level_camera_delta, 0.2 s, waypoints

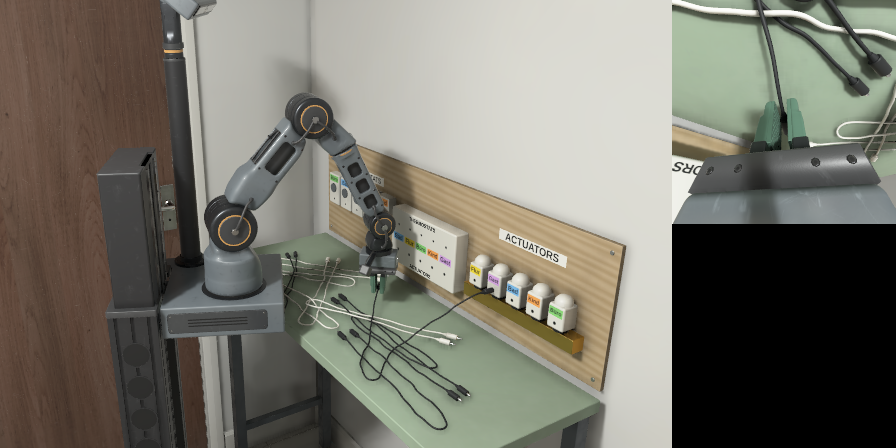R 112 785 1624, 1 100 4, -98 0 22, 11. Base. Camera 837, 0 35 94, 100 0 0

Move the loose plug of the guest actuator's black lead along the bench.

R496471453500519500489 B500500500
